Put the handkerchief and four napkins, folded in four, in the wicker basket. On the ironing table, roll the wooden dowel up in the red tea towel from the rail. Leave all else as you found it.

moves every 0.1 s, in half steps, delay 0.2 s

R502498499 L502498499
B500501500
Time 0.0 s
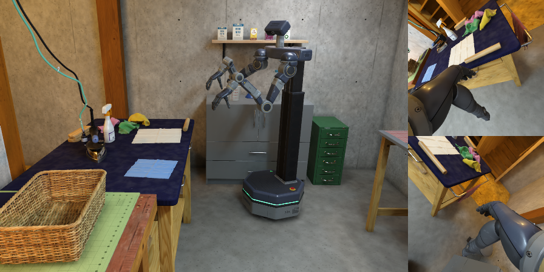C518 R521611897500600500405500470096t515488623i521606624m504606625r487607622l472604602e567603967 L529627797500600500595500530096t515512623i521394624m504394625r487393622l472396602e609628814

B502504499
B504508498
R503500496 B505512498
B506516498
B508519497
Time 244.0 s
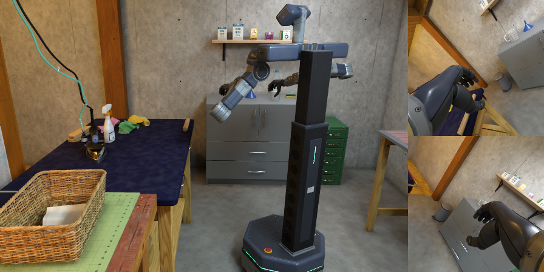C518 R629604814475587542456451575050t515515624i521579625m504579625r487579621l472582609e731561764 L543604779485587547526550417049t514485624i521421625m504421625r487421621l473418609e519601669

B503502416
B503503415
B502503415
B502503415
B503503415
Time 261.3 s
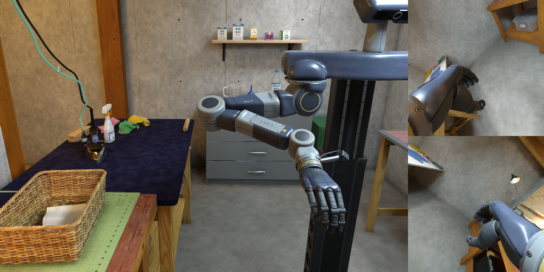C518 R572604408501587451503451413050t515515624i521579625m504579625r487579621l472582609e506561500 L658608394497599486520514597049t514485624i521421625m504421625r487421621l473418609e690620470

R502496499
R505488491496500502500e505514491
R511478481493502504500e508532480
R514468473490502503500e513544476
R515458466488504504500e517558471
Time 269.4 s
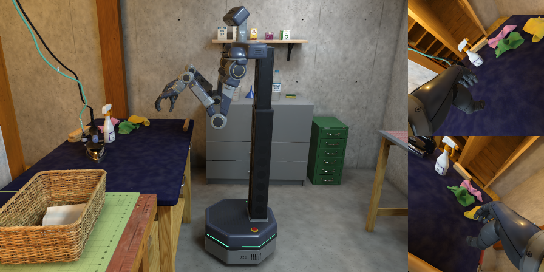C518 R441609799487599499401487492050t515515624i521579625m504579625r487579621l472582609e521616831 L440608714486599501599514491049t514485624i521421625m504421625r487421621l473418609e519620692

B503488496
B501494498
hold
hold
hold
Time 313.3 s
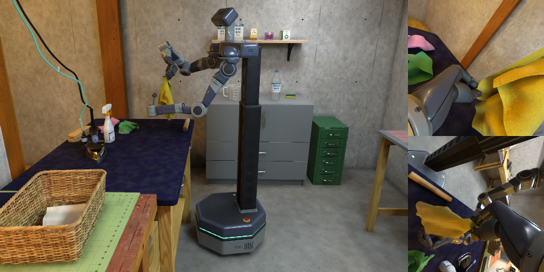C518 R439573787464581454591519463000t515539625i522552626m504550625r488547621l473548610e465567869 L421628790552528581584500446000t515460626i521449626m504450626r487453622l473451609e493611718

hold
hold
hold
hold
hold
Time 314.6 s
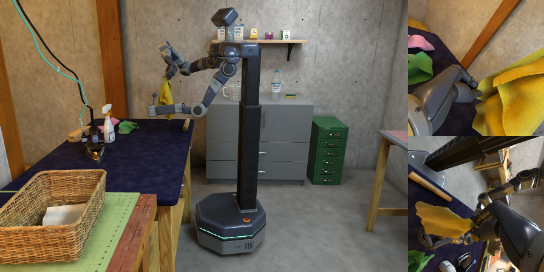C518 R438573787464581453591519463000t515539625i522552626m504550625r488547621l473548610e465568869 L421628789551530581585499447000t515460626i521449626m504450626r487453622l473451609e493611718

R499504503495500498500 L501490448484492508500
R497504504493500499500 L502486445482492509500
R496504504493498499500 L501480444483490511500e517506471
R496506504493498499500 L503476443481490512500
R496506504492500497500 L505472442478488511500
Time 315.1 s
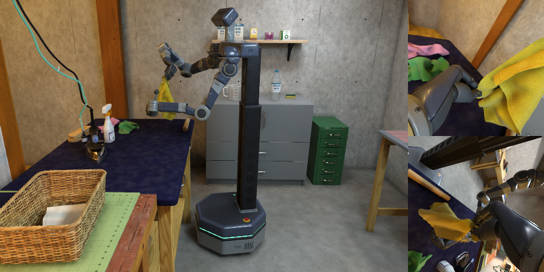C518 R437575788466578448592515463000t515539625i522552626m504550625r488547621l473548610e467572869 L420625774540546579589500455000t515460626i521449626m504450626r487453622l473451609e499615711

R495506507492500497500 L507468441477488511500
R495506507492498497500 L507462443478488513500
R496506504492498497500 L509458446476488514500
R496506504492500497500 L510454448475488512500
R495506507492500497500 L512450452477488511500
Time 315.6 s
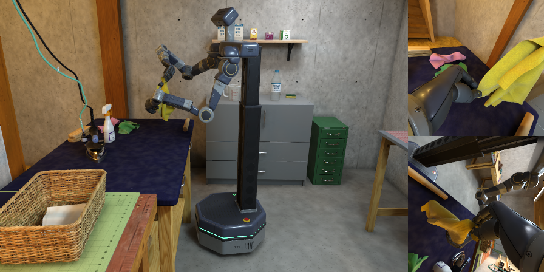C518 R435576790468575442592510463000t515539625i522552626m504550625r488547621l473548610e469575870 L421618760526565572594502465000t515460626i521449626m504450626r487453622l473451609e503616707

R495508507492498497500 L514448455477488511500
R494508505492498497500 L515446462475488512500
R494506505492500497500 L515444466476488514500
R495504507492500497500 L514444471478490513500
R495504507493498499500 L514444475478490511500
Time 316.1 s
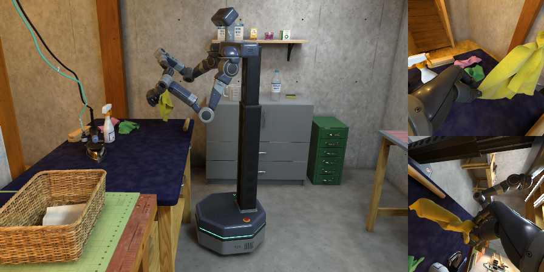C518 R432579792471571435593504463000t515539625i522552626m504550625r488547621l473548610e472581869 L423603746507584554597507477000t515460626i521449626m504450626r487453622l473451609e502615703

R496506504493498499500 L515444481478490511500
R496506504493500499500 L515446486480490510500
R496504504495500498500 L515450490482490509500
R497504504495500498500 L514454493484492508500
R499504503495500498500e503502501 L512458496486494507500
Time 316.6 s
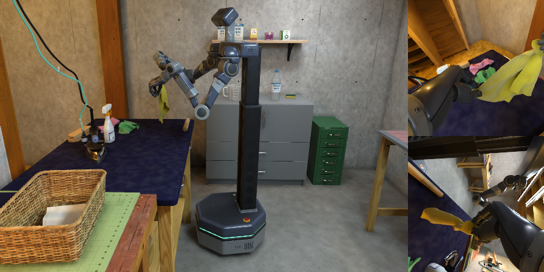C518 R430580793473566430593500464000t515539625i522552626m504550625r488547621l473548610e473583868 L426588740493593537598513485000t515460626i521449626m504450626r487453622l473451609e494610700

R499502503495500498500 L511464499487494506500
L508478498
hold
L502500499500500500500
L502500499
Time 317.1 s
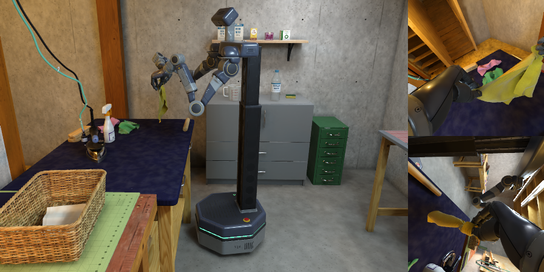C518 R430581794474564427593497464000t515539625i522552626m504550625r488547621l473548610e474584868 L428581740488595528598516488000t515460626i521449626m504450626r487453622l473451609e489605699

hold
hold
hold
hold
R500516491 L501476506489500510500
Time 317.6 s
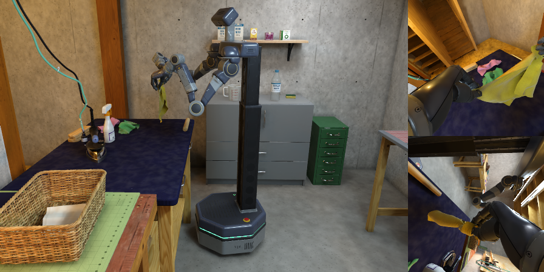C518 R430581794474564428593497464000t515539625i522552626m504550625r488547621l473548610e474584868 L428581740488595528598516488000t515460626i521449626m504450626r487453622l473451609e489605699

R499534485 L500452513480500519500
R498536483 L500444518477498520500
R497532486 L500446518478498520500
R498526487 L499450516478500520500
R502520490 L500456513477500520500
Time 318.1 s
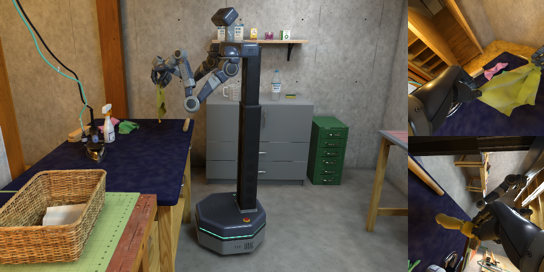C518 R429588791474564428593497464000t515539625i522552626m504550625r488547621l473548610e474588867 L427571742475596514595527486000t515460626i521449626m504450626r487453622l473451609e482599699

R503512492e500502500 L504468512477500520500
R502508495500500500500i498491497r500501500l499501500e501498502 L504480507480500519500e489482492
Rt501507497i498499499m500503500r499508501l498507501 L504488503488498512500
Rt500491500i499514501m499516501r499518502l497516502
Rt500479500i499518499m500525501r499527501l500528500
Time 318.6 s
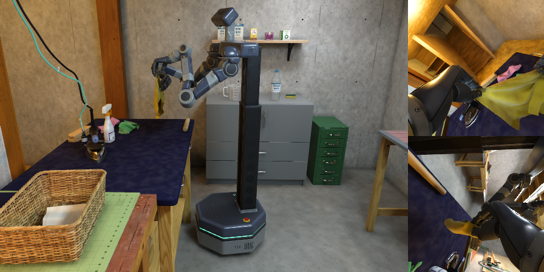C518 R428592789474564427593497464000t515539624i522553626m504550625r487548622l472550610e475590866 L426562745458590494589540479000t515460626i521449626m504450626r487453622l473451609e475590699

Rt501476500i500525499m500519499r500520500l501522499
Rt500484500i500515499m500514499r501510498l502511498
Rm500506499r501506499l501506499
hold
hold
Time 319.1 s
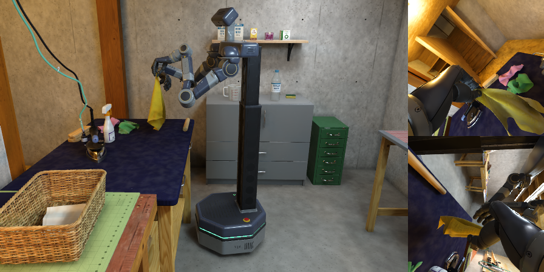C518 R428592789474564428593497464045t515517624i521577626m504576625r487574622l472576610e475590866 L426562745458590494589540479000t515460626i521449626m504450626r487453622l473451609e475590699

hold
hold
R503500505
R504500512
R503498514
